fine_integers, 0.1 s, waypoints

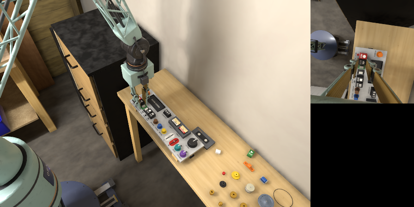R 661 40 63, 0 0 -100, 100 3 0, 29. Base. Camera 331 -625 947, 33 54 -78, 84 -55 -2
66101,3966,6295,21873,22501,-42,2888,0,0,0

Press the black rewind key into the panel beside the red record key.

66110,3960,5336,21974,22427,43,1986,8,-2,0
